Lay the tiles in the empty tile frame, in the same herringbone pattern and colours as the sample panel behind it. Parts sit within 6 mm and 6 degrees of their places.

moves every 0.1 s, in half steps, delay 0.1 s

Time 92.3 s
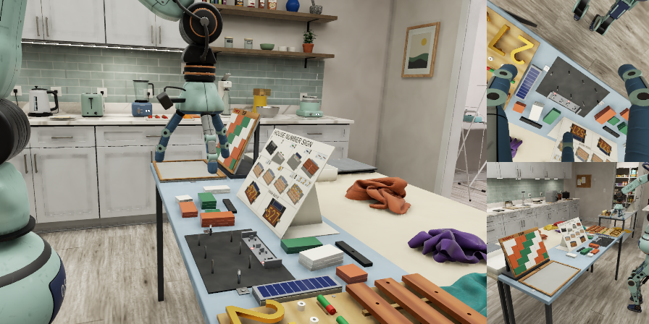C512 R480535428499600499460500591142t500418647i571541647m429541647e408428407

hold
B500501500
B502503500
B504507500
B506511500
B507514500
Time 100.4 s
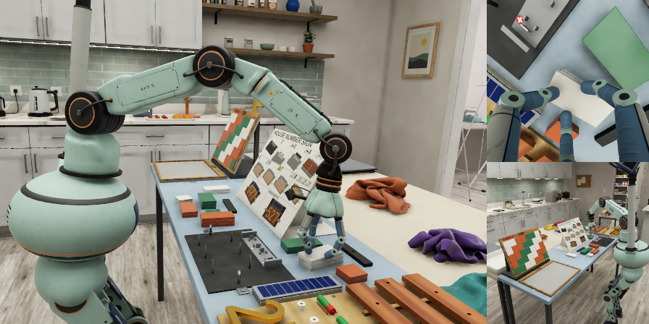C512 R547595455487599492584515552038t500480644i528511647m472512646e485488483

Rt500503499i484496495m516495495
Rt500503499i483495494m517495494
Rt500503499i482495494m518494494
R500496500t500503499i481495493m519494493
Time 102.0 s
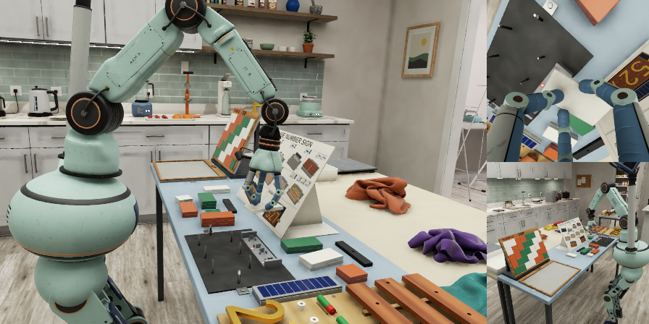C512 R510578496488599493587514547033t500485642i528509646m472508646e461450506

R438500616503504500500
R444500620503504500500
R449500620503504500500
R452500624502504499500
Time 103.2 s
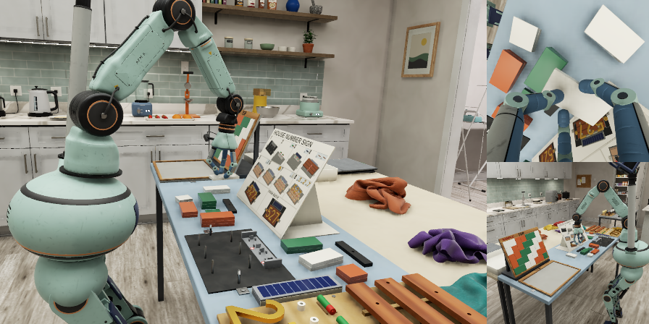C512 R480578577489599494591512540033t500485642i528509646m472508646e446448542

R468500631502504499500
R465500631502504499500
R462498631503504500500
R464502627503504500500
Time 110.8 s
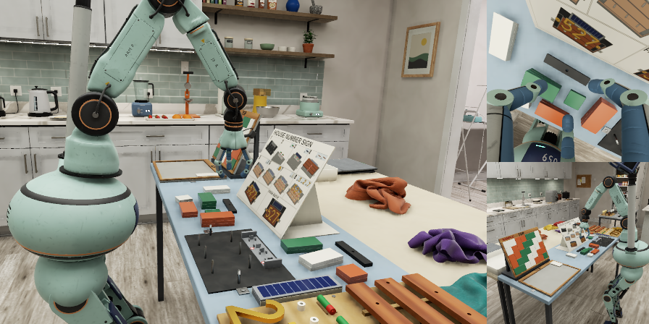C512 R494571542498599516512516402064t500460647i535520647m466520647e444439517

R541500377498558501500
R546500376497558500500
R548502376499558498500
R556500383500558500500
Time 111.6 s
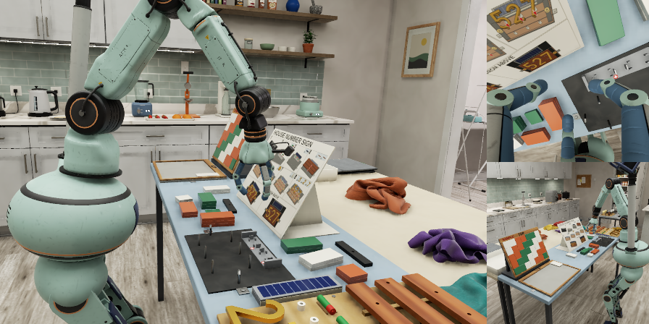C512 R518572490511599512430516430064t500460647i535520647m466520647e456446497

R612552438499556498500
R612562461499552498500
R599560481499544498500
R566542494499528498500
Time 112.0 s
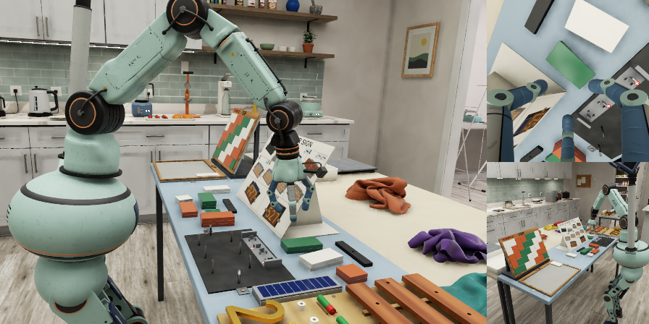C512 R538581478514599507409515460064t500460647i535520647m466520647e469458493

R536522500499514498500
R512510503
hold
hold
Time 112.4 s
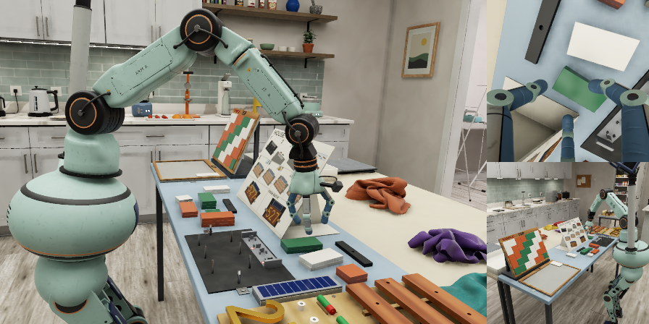C512 R547588477515599504405515474064t500460647i535520647m466520647e475467492

hold
R503510500503500500500
R503520500506500501500
R502532499
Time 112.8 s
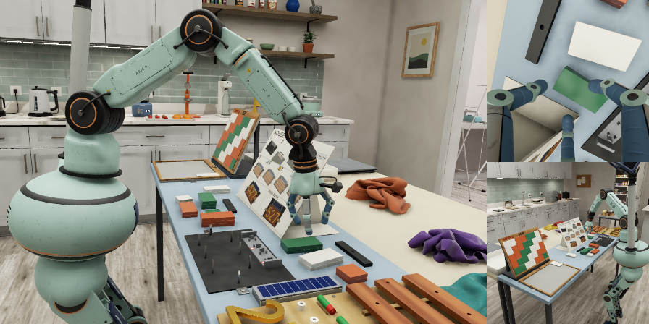C512 R547589477515599506405516474064t500460647i535520647m466520647e476468491

R502538499503500500500
R500538500
R500528500
R500516500
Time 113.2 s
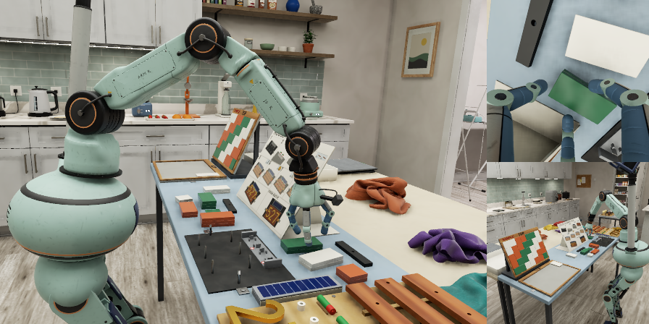C512 R548597477514599508405516474064t500460647i535520647m466520647e479473490

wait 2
R500500500
Rt500506500i495497500m505497500
R497502500496498498500t500512500i490494500m510494500
R496502501493498498500t500512500i490494500m510494500
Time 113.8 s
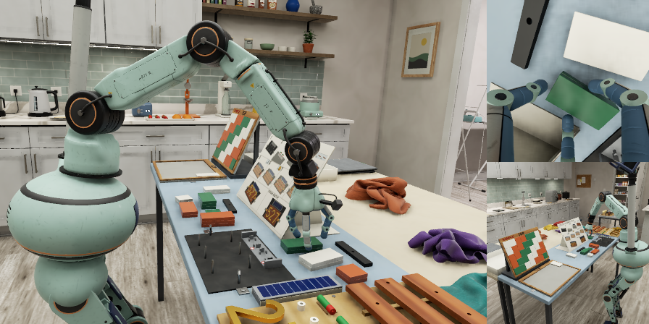C512 R548598477515599507405516474059t500463647i533519647m468519647e479473490

Rt500512500i493496500m498501500
Rt500500499i495499498m504499498
Rt500500498i493497497m507497497
hold
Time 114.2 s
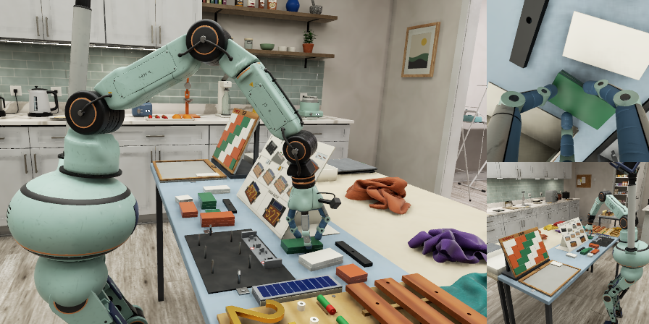C512 R547598477515599505405516473047t500473646i529515647m470516646e479473491

Ri494498498
hold
Rm506499499
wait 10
R500494497
R498486494
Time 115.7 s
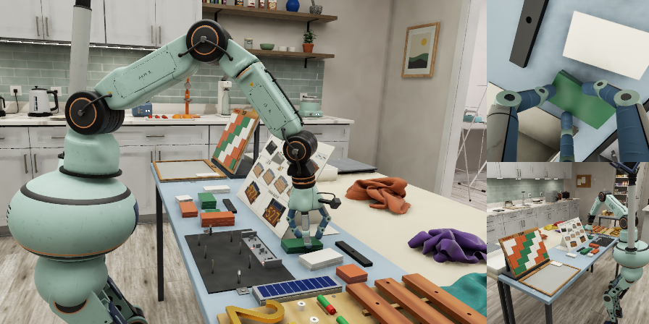C512 R547598477515599505405516473044t500473645i528514646m471515646e479472491

R490464487i494499498m507498498
R478442484498496501500t500501500i493498498m508497498
R449432496498490501500t500502499i492497497m509497497
R421436516500484500500t500503499i490497497m510496497
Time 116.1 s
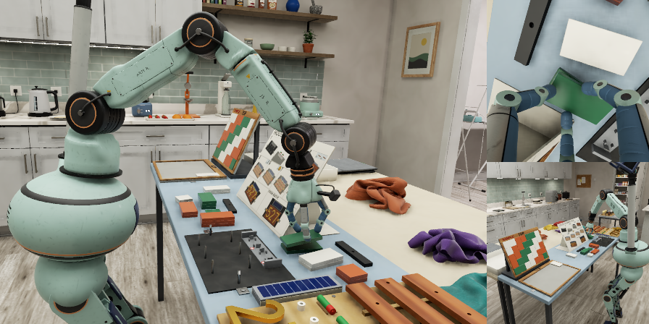C512 R544589475515599504406516471043t500474645i528514646m472514646e473463491

R405454544500478500500t500503499i489497497m511496497
R398476567500474503500t500503499i488496496m512496496
R400492583500472503500t500503499i487496496m514496496
R404500592500472503500t500503499i486495495m515496495
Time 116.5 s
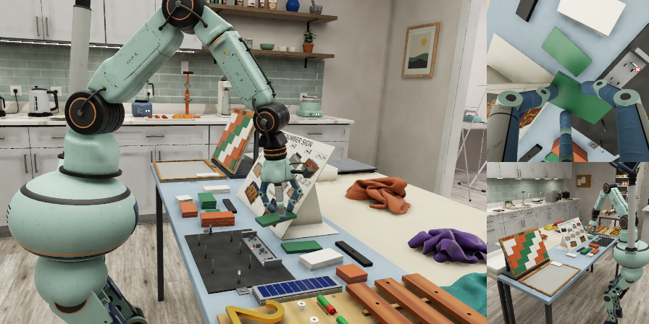C512 R523580486514599507412516455040t500477644i528512646m472512646e460449498

R410502600500474503500i485496495
R420500603500474503500
R426500610501472502500
R433500616501472502500
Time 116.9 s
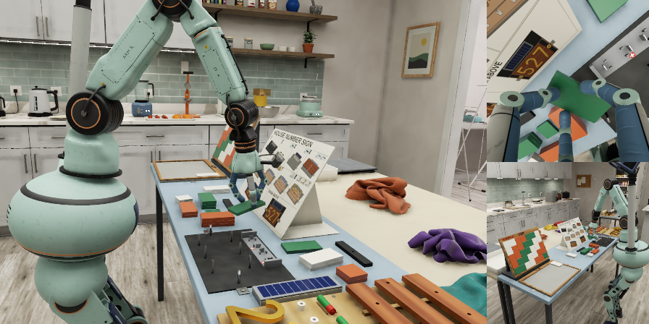C512 R504580508512599508423515438038t500480643i528511646m472511646e451442508

R441500619500474503500
R446500623500474503500
R454500627501474502500
R460498628501474502500
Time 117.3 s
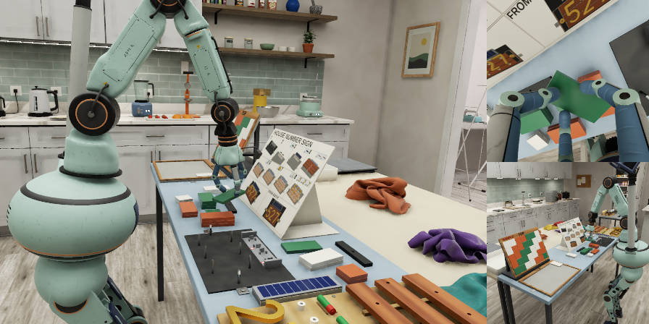C512 R491580534509599510437513423038t500480643i528511646m472511646e446440520

R465498631501472502500
R469498630501474502500
R472498633501474502500
R475498634501472502500
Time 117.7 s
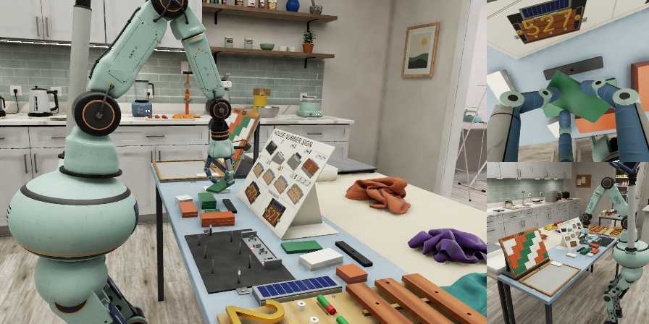C512 R483580562507599511454513412038t500480643i528511646m472511646e443442532

R478500631501474502500
R481500632501474502500
R481498632501474502500
R480498634502474499500
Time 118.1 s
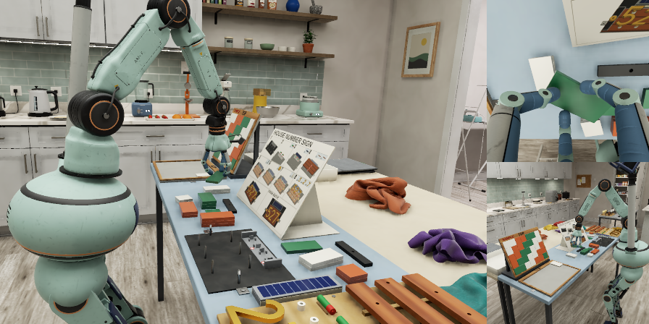C512 R478580591504599511473512404038t500480643i528511646m472511646e442448546

R482498633502474499500
R480498634501472502500
R479498633501472502500
R478500631500474500500
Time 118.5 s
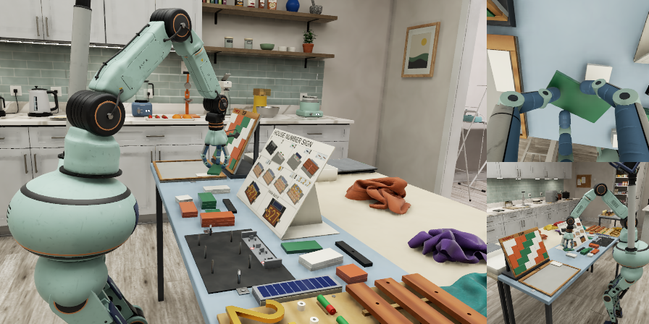C512 R474580620501599511493511401038t500480643i528511646m472511646e441458560

R477504630502474499500
R473510628502474499500
R470526627500474500500
R467540627501474502500
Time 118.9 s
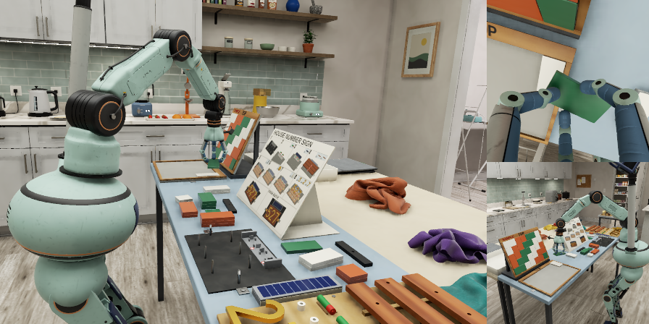C512 R468582648499599511513511401038t500480643i528511646m472511646e438475576

R464548619503476500500
R466546603502478499500
R476532567502486499500
R487518535503492500500
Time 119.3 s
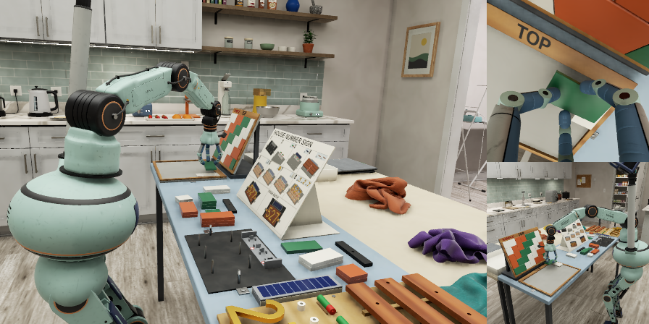C512 R460592672497600509530510405038t500480643i528511646m472511646e434502589

R498504514
R501502504502500499500
hold
R500498500
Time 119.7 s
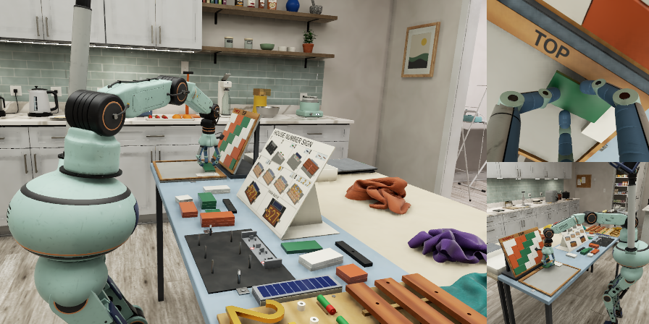C512 R459594675497599510532511406038t500480643i528511646m472511646e433505590

hold
R501502504494498499500
R499506506488498497500
R499508506489500496500
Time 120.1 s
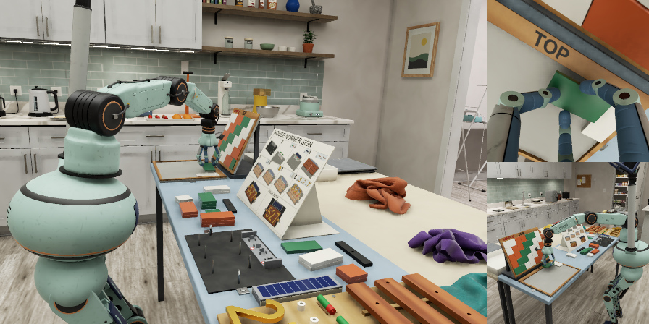C512 R460593675497600509532509406038t500480643i528511646m472511646e433508590

R498504501493500498500e486594505
R498502497e492566503
R498502497497500500500
hold
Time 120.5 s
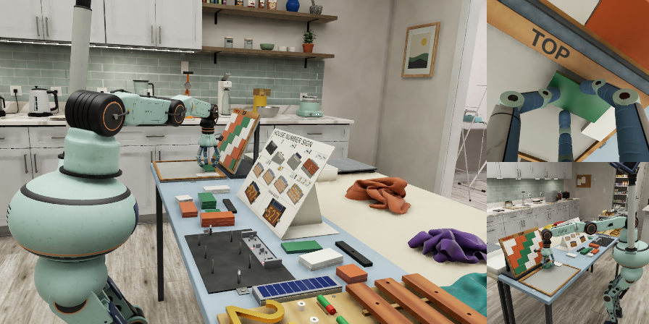C512 R459595675499600503533503406038t500480643i528511646m472511646e430526592

hold
hold
R500496500e502486499
R500488500e502470499
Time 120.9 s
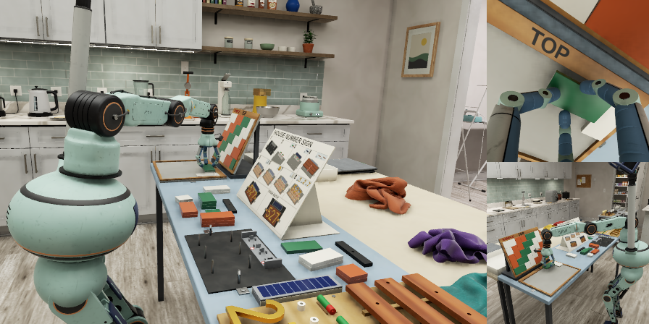C512 R459595675499600503533503405038t500480643i528511646m472511646e430525592

R500480500
R499482498
R499484498
hold
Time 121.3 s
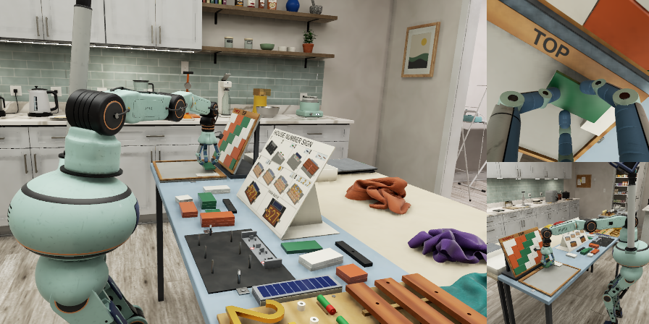C512 R459591675499600502533502405038t500480643i528511646m472511646e431519592

hold
hold
R498500501e496530501
R498502501e493556501
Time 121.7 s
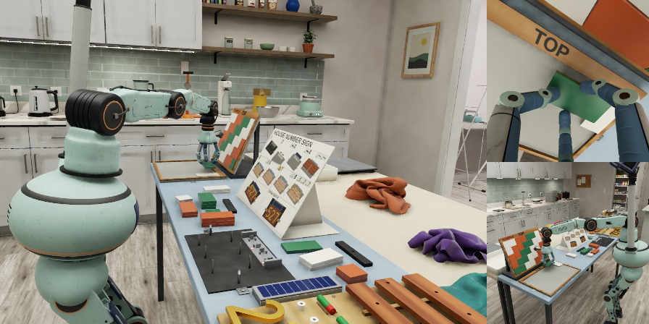C512 R459591675499600502533502405038t500480643i528511646m472511646e431520592

Re496542501
hold
R502500499
hold
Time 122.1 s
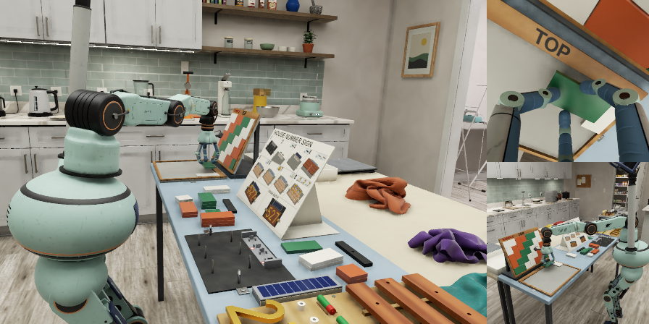C512 R459591675499600502533502405038t500480643i528511646m472511646e430527592

hold
hold
hold
R500494500e504468502
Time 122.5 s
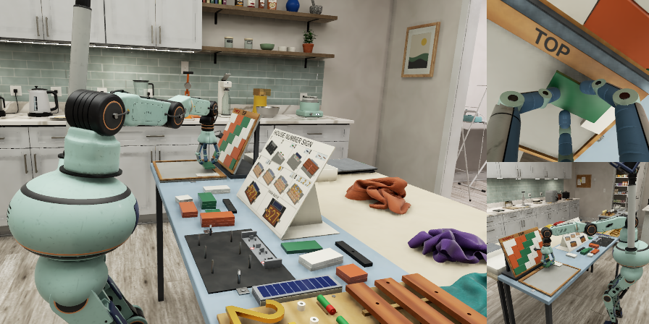C512 R459591675499600502533502405038t500480643i528511646m472511646e430527592

R500488500e503446500
R499480498e504448502
R500476500e502464499
R500484500
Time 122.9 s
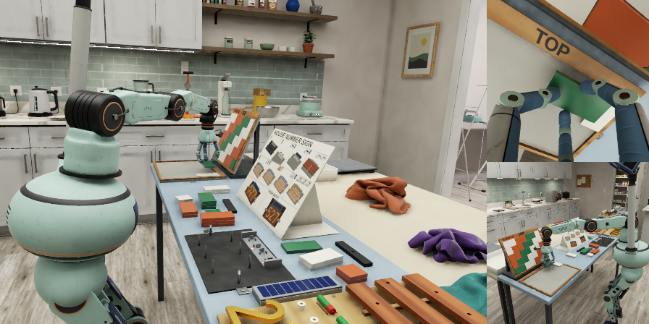C512 R459588675499600502533502405038t500480643i528511646m472511646e431517592

hold
hold
hold
R500504500
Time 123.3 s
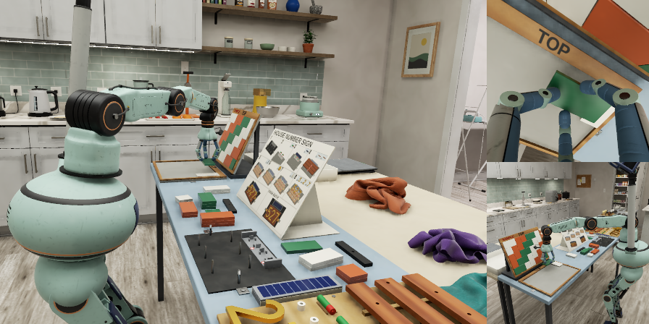C512 R459587675499600502533502405038t500480643i528511646m472511646e431516592

R498508501499500498500e495548504
R498506501e495550504
R499504498
hold
